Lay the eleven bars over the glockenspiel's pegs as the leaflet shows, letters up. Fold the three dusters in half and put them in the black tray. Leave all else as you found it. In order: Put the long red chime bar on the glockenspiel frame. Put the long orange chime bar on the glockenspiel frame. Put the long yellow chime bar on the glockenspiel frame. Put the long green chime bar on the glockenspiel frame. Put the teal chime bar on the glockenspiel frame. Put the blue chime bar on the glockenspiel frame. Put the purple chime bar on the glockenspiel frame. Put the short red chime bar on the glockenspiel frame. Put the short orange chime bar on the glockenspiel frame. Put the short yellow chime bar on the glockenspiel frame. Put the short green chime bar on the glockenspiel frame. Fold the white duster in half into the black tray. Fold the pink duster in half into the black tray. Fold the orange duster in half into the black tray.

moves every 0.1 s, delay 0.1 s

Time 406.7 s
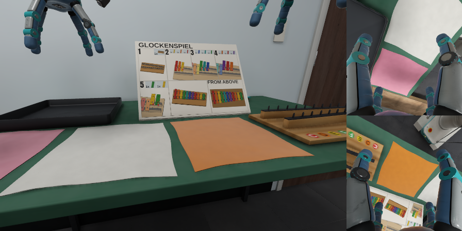C516 R543481321500600500400500506126t500427623i572500623m500572623r428500623e600440277 L434490330500600500600500495126t500573623i573500623m500427623r427500623e383448280 E503516

hold
hold
hold
hold
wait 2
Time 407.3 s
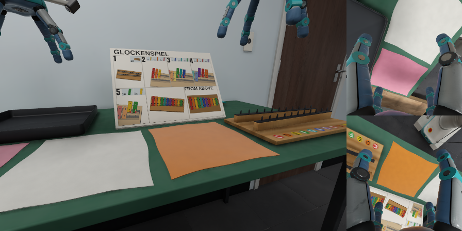C515 R538482323500600500400500501126t500427623i572500623m500572623r428500623e597440282 L429491326500600500600500500126t500573623i573500623m500427623r427500623e380449274 E500515

R500497499 L500497499
R500494499e500501502 L500494499e500499501
R499489498e500501504 L500489499e499496501
R500485499e500497504 L500485499e500492501
R500482499e500492503 L500482498e500488500
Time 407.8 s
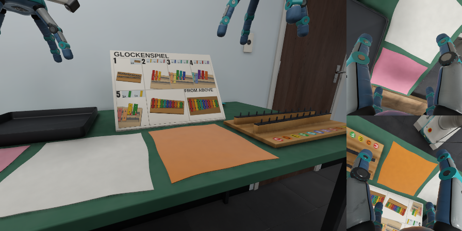C515 R538481323500600500400500501126t500427623i572500623m500572623r428500623e597443283 L429490326500600500600500500126t500573623i573500623m500427623r427500623e380451275 E500515

R500479499e499488502 L500478499e500484500
R500476498e499486502 L500475499e501482500
R500472499e498484501 L500472499e502481500
R500473499e497484501 L500474499e501482500
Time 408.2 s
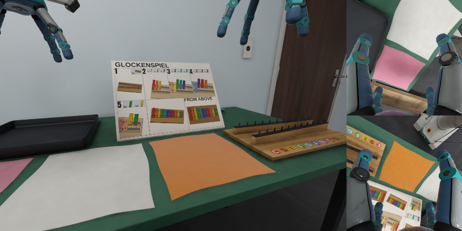C515 R538481323500600500400500501126t500427623i572500623m500572623r428500623e597447284 L429490326500600500600500500126t500573623i573500623m500427623r427500623e381453275 E500515

R500475499e498484501 L500475499e501482500
R500477499e499484501 L500477499e501481500
R500478499e499483501 L500478499e500481500
R500478499e499482500 L500478499e500481500
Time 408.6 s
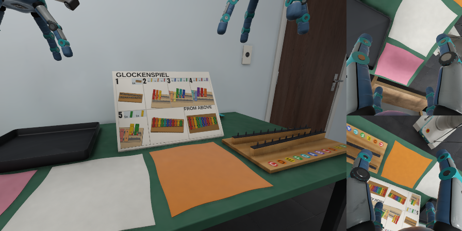C515 R538480323500600499400500501126t500427623i572500623m500572623r428500623e596449284 L429489326500600500600500500126t500573623i573500623m500427623r427500623e381454275 E500515

R500478499e499483500 L500477499e501481500
R500478499e499484501 L500478499e501482500
R500479499e499484501 L500479499e500482500
R500478499e499483501 L500478499e500481500
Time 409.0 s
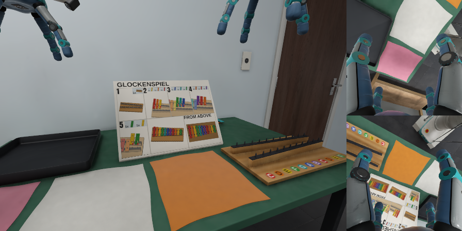C515 R538480323500600499400500501126t500427623i572500623m500572623r428500623e595450285 L429489326500600500600500500126t500573623i573500623m500427623r427500623e382455275 E500515

R500477499e499482501 L500477499e500480500
R500476499e499481501 L500476499e500480500
R500476499e499481501 L500476499e500480500
R500476499e499481501 L500476499e500479500
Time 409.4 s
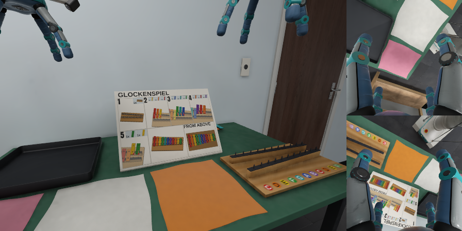C515 R538481324500600500400500501126t500427623i572500623m500572623r428500623e595453285 L429490327500600500600500500126t500573623i573500623m500427623r427500623e382457275 E500515

R500477499e499481501 L501476499e500479500
R500477499e499481501 L501477499e500480500
R500477498e499482501 L500478499e500480500
R500478498e499483501 L500478499e500481500
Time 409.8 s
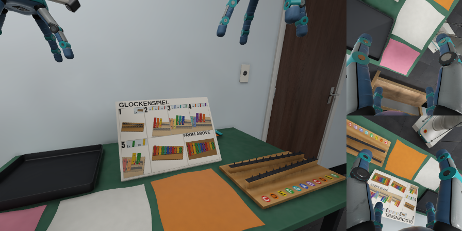C515 R538481324500600499400500501126t500427623i572500623m500572623r428500623e594455286 L429490327500600500600500500126t500573623i573500623m500427623r427500623e382457275 E500515

R500478499e499483501 L500478499e500482500
R500479499e499484501 L500479499e500482500
R500480499e499484501 L500480498e499483500
R500480499e499484501 L500479498e500483500
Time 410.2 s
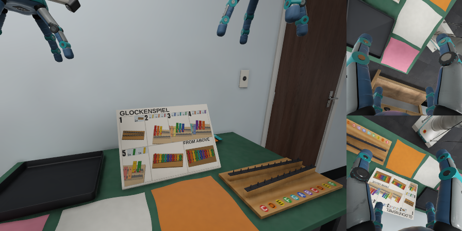C515 R538481324500600499400500501126t500427623i572500623m500572623r428500623e594456286 L429490327500600500600500500126t500573623i573500623m500427623r427500623e382458276 E500515

R500480499e499485501 L500480499e500484501
R500479498e499485502 L500479499e500483501
R500478498e499484502 L500479499e500482501
R500480499e499485502 L500480499e499482500
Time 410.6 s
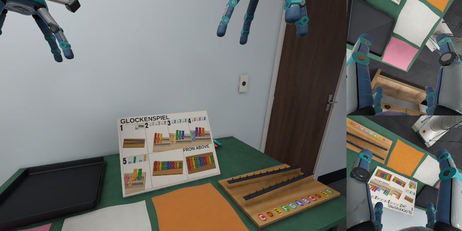C515 R538481324499600499400499501126t500427623i572500623m500572623r428500623e593458286 L429490327500600500600500500126t500573623i573500623m500427623r427500623e382459276 E500515

R500483499e500486502 L500483498e499483500
R500487499e500491502 L500487498e499488500
R500492499 L500491499
R500495499
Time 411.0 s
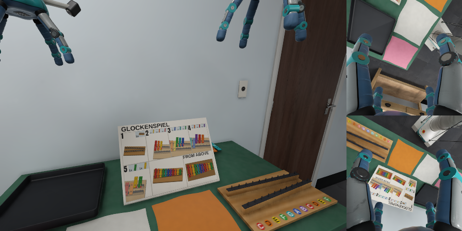C515 R538483324499600499400499501126t500427623i572500623m500572623r428500623e593460287 L429492327500600500600500500126t500573623i573500623m500427623r427500623e382460276 E500515

hold
hold
hold
E499501
E484514
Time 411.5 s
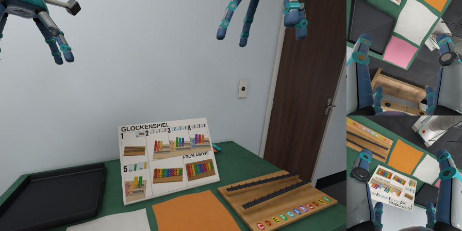C515 R538482324499600499400499501126t500427623i572500623m500572623r428500623e593459287 L429491327500600500600500500126t500573623i573500623m500427623r427500623e382459276 E500515

E456536
E427559
E412570
E419564
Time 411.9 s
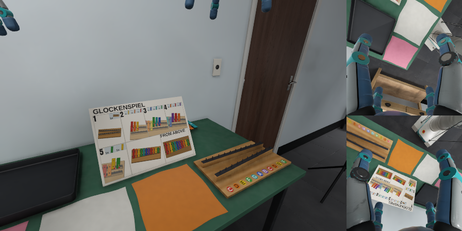C526 R512477331500600499403499476126t500427623i572500623m500572623r428500623e574454309 L406486307500600500597500525126t500573623i573500623m500427623r427500623e373454246 E486527

E447542
hold
hold
hold
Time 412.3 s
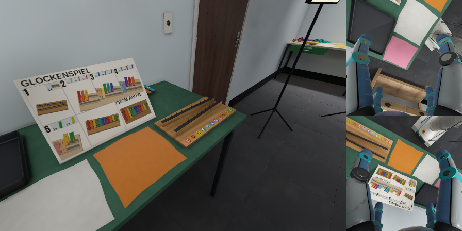C534 R493474333500600499409499459126t500427623i572500623m500572623r428500623e558451323 L393483290500600500591500542126t500573623i573500623m500427623r427500623e371451224 E475535

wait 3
E497500
E481498
E452494
E420489
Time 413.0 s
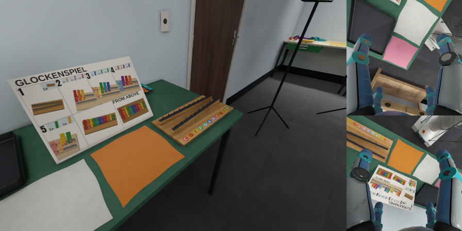C535 R490473332500600499410499456126t500427623i572500623m500572623r428500623e556450324 L391483287500600500590500544126t500573623i573500623m500427623r427500623e372451221 E474535

E397485
E392484
E408487
E440491
